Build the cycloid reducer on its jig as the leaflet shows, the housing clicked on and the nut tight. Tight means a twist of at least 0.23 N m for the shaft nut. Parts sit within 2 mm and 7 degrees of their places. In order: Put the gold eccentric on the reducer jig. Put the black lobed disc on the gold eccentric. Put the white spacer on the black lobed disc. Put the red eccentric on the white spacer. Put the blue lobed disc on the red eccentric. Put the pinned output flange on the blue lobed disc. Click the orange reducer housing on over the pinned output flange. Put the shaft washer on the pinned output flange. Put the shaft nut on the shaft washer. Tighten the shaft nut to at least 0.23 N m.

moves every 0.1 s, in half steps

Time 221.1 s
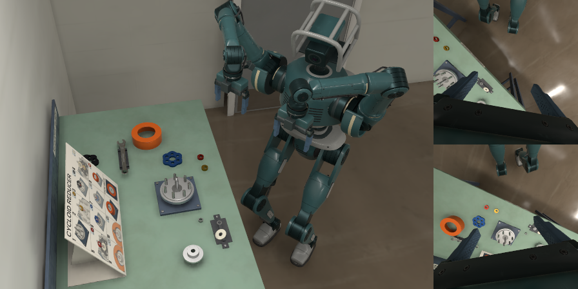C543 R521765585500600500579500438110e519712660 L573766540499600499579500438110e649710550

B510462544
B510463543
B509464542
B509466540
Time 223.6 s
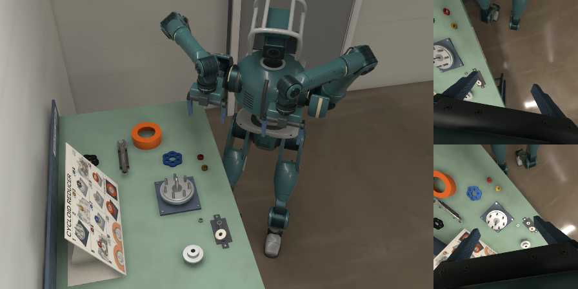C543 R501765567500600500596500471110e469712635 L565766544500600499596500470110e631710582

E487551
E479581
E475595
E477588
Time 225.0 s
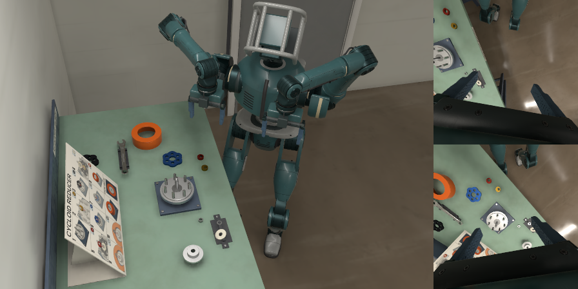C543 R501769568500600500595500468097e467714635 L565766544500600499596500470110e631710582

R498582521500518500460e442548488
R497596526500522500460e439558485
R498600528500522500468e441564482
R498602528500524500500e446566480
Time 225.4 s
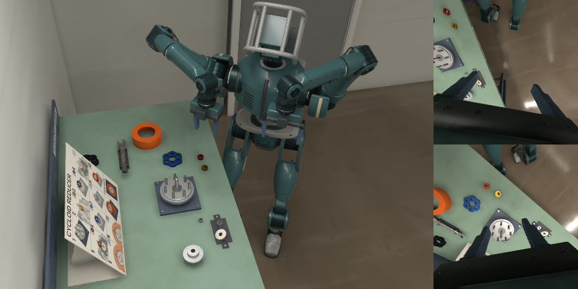C543 R500788573500600500589500454060e454725632 L565766544500600499596500470110e631709582

R498602528500524500500
R500604527500524500500
R500604527500522500500e475546485
R497604526499522498500e468562482
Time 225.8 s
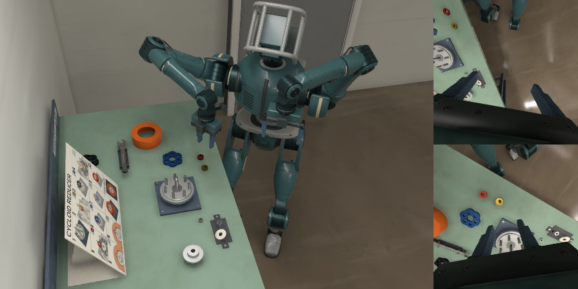C543 R500810579500600500580501440046e448736628 L565766544500600499596500470110e631709582

R497602526499522498500e472564481
R499596523500520500500e477562478
R499586519500516500500e481560478
R500566513500510500500e485552484
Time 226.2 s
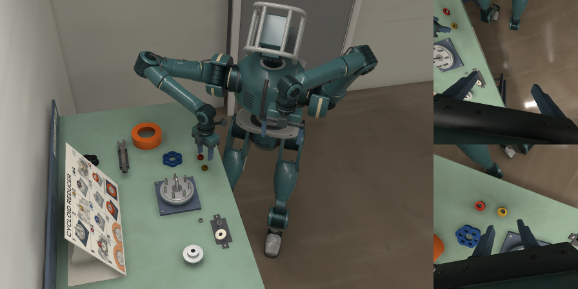C543 R500831584500600500570500429046e442749624 L565766544500600499595500470110e631709582

R500544506498506501500e489544491
R501522502
hold
hold
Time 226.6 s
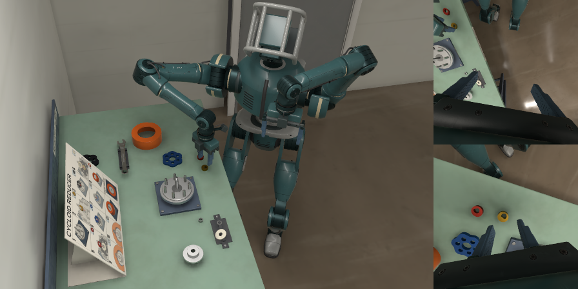C543 R500837585500600500568500427046e441755622 L565766544500600499596500470110e631710582

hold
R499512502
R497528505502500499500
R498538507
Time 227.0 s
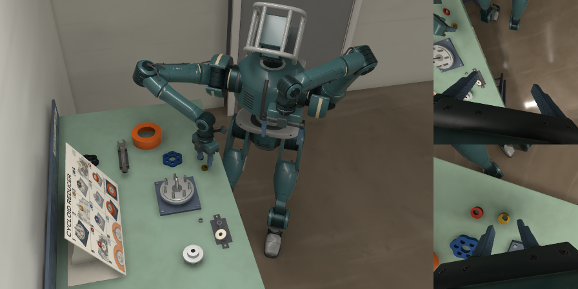C543 R500841586500600501568500427046e441756622 L565766544500600499596500470110e631710582

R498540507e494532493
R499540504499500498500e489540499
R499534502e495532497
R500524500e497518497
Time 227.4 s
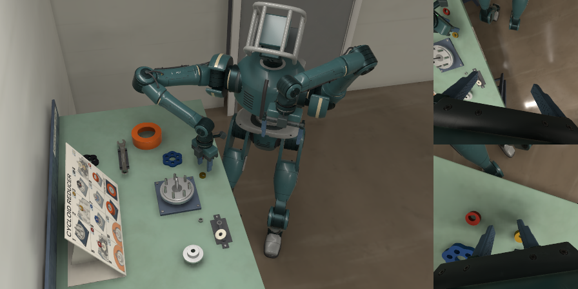C543 R499848587501600501568500427046e440763621 L565766544500600499596500470110e631710582

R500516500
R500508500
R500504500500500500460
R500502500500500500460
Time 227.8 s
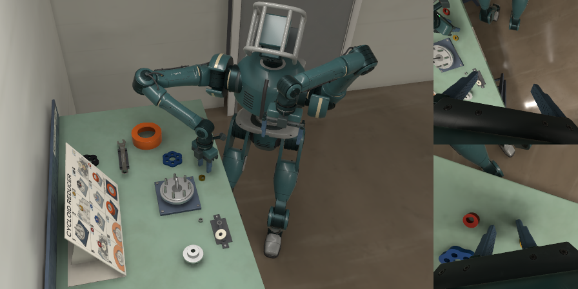C543 R499850586501600500568500427037e440764620 L565766544500600499596500470110e631710582

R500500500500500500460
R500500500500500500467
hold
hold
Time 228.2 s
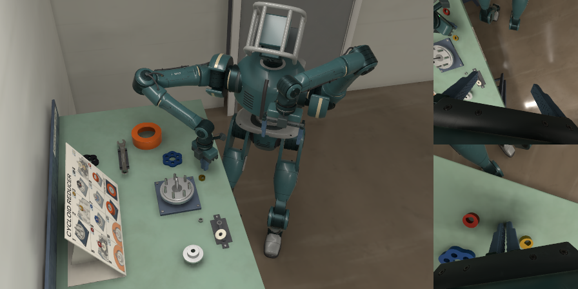C543 R499850586501600500568500427001e440764620 L565766544500600499596500470110e631710582

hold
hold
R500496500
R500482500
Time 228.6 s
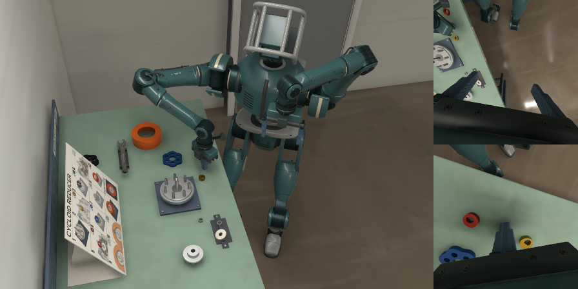C543 R499849586501600500568500427000e440764620 L565766544500600499596500470110e631710582

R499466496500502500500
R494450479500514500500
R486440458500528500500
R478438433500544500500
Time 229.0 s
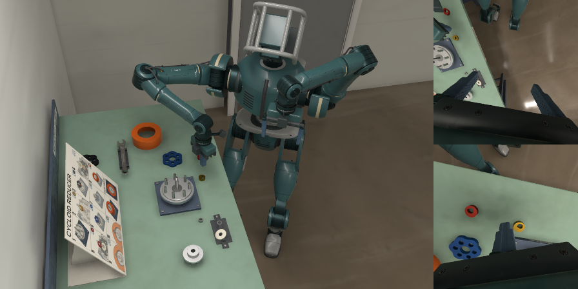C543 R497838580501600500558500418000e439760622 L565766544500600499596500470110e631710582

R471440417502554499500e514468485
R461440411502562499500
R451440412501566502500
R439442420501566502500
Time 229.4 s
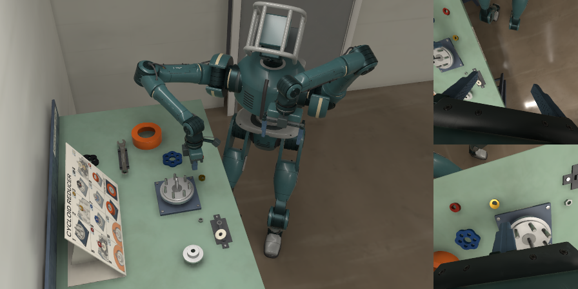C543 R488826562501600501515501401000e442755619 L565766544500600499596500470110e631709582

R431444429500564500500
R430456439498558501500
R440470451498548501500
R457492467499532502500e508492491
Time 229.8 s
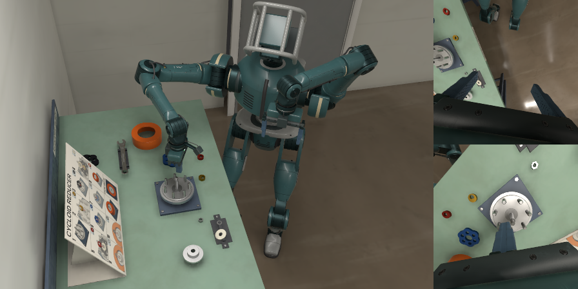C543 R474818550501600501476501403000e444753618 L565766544500600499596500470110e631709582

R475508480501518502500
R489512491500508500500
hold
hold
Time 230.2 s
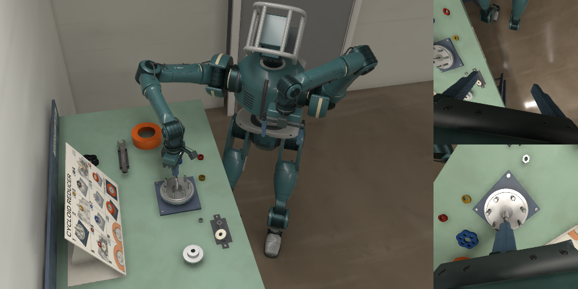C543 R472819549501600501471501404000e444753617 L565766544500600499596500470110e631710582

hold
R505484503500498500540
R514474506500492500540
R536484515498476501540
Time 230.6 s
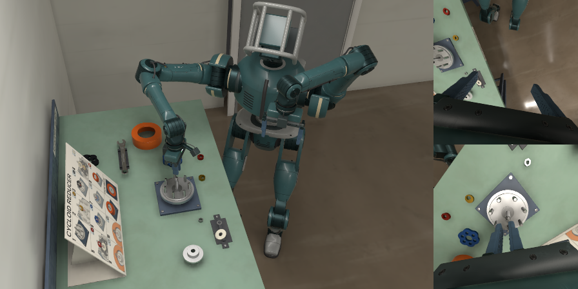C543 R474816550501600500475501403018e444752617 L565766544500600499596500470110e631710582

R557510525499460502533
R571534537501448502500
R575552549500442500500
R565560564500440500500e494514502
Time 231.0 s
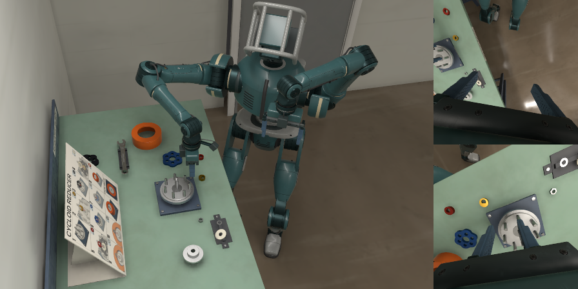C543 R489824558500600500513500401046e445753616 L565766544500600499596500470110e631710582

R549560575500442500500e489512512
R535556569500450500500e487518512
R523554556500462500500
R512546534500478500500
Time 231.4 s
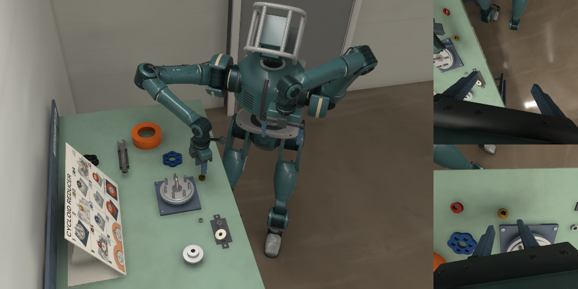C543 R496836571499600499545500411046e443757618 L565766544500600499596500470110e631710582

R507534517502490499500
R502518506502496499500
hold
hold
hold
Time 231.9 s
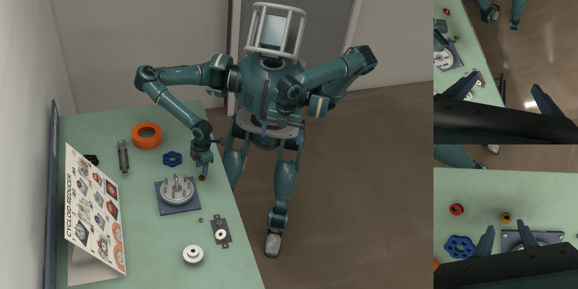C543 R497839573500600500547500412046e442759617 L565766544500600499596500470110e631710582

R502510499
R501522498
R499532498
R500536500499500498500
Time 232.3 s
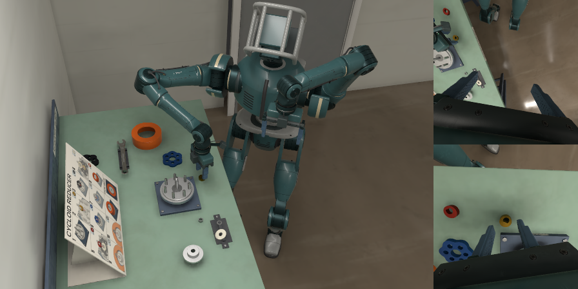C543 R497844572500600500547500412046e442761616 L565766544500600499596500470110e631710582

R502534499
R500528500
R500520500
R500514500
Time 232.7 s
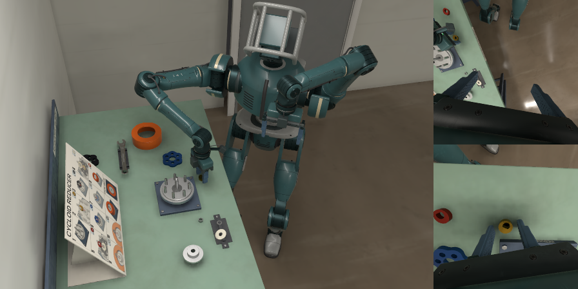C543 R497850572500600500547500412046e442764615 L565766544500600499596500470110e631710582

hold
R500502500500500500460
R500500500500500500460
R500500500500500500460
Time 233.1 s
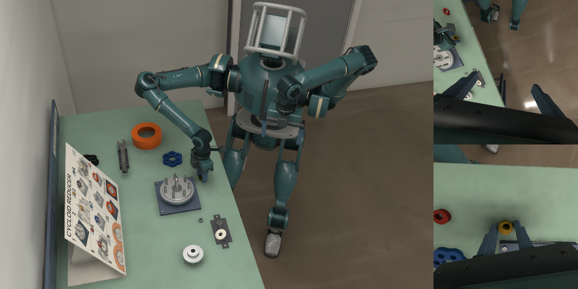C543 R497850572500600500547500412030e443764614 L565766544500600499596500470110e631710582

R500500500500502500466
hold
R500500500500500500500
R500498500
R500484500e502486501
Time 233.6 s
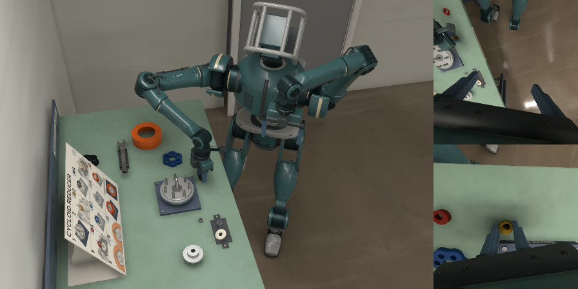C543 R497850572500600500547500412027e443764614 L565766544500600499596500470110e631710582

R499466498
R497444497500506500500
R490430493500512500500
R483424484500524500500
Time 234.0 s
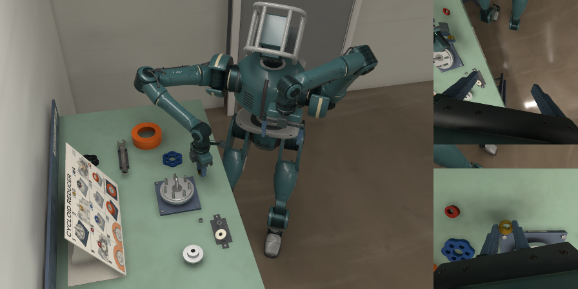C543 R496839571501600499543499410027e442759618 L565766544500600499596500470110e631710582

R474426476502536499500
R465432465502548499500e502472514
R456440457500558500500e505474509
R453452453501564502500e505480503
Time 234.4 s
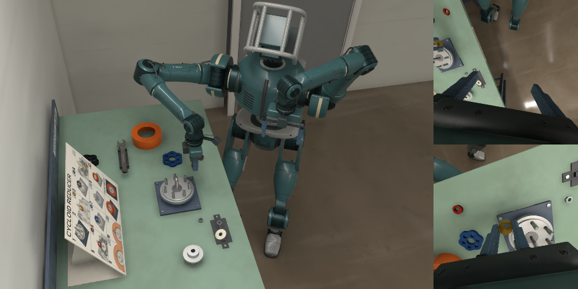C543 R489825565501600500511500401027e442754621 L565766544500600499596500470110e631710582

R453464453500566500500e506486498
R452472451500566500500
R451476454500566500500
R457484459501558502500
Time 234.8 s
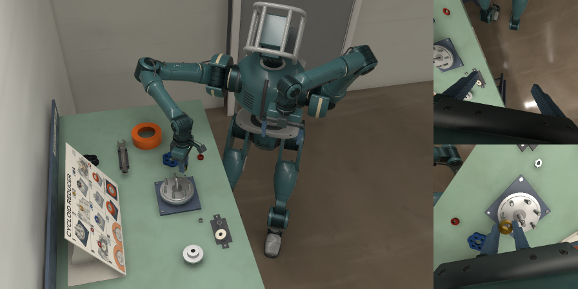C543 R478818555501600500463501407027e443751620 L565766544500600499596500470110e631710582

R465492465500548500500
R476504474498534501500
R483512484498522501500
R492510494
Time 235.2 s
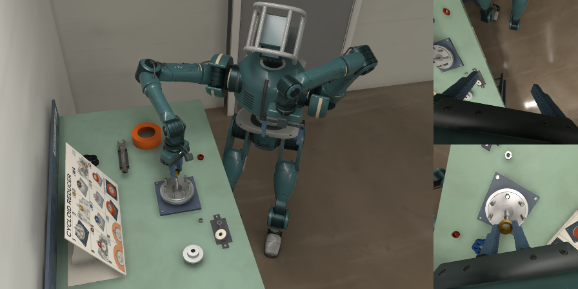C543 R472818549501600500439500421027e444752618 L565766544500600499596500470110e631710582

hold
R500500500500500500500
R500500500
hold
R502504499
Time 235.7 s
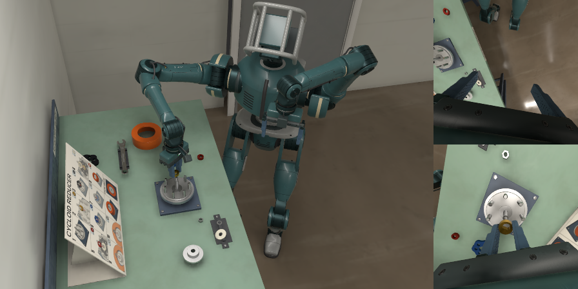C543 R472819549501600500438500421027e444752618 L565766544500600499596500470110e631710582

R504508499501502502500
R504510499
R502510499
R501512502
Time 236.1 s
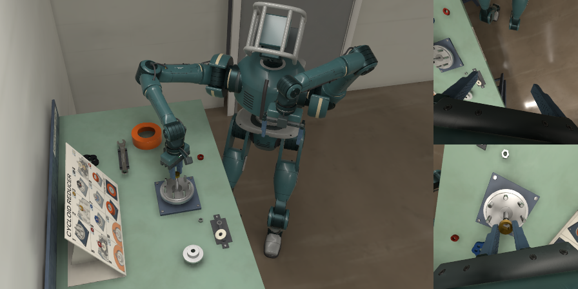C543 R473821549500600500438500422027e444753617 L565766544500600499596500470110e631710582

R501512502
R500512500
R500510500
R500510500
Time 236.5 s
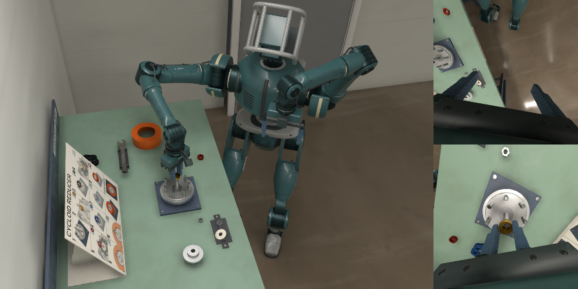C543 R473824549500600500438500422027e444754616 L565766544500600499596500470110e631710582

R500512500
R500512500
R500512500
R500510500
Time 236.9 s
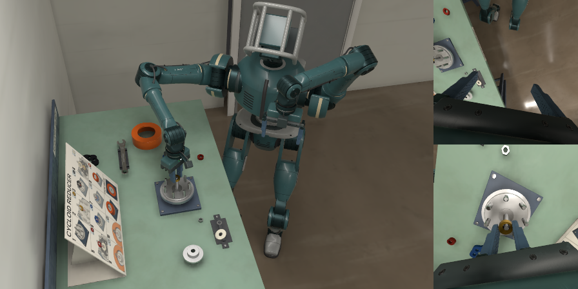C543 R473826549500600500438500422027e444755616 L565766544500600499596500470110e631710582

R500512500
R500512500
R500512500e501500498
R500510500e501500498
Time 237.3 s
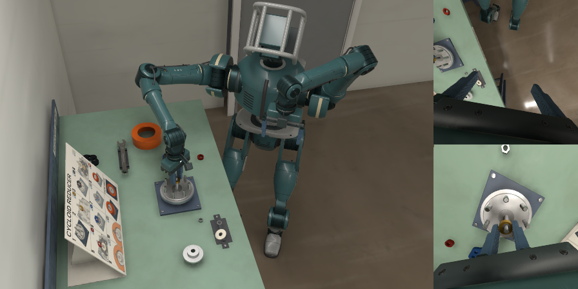C543 R473829549500600500438500422027e444755616 L565766544500600499596500470110e631710582

R500510500e501500498
R500512500
R500512500
R500512500
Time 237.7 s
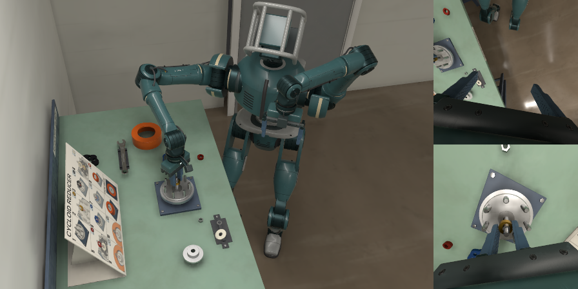C543 R473831549500600500438500422027e444756615 L565766544500600499596500470110e631710582

R500512500
R500512500
R500510500
R500510500
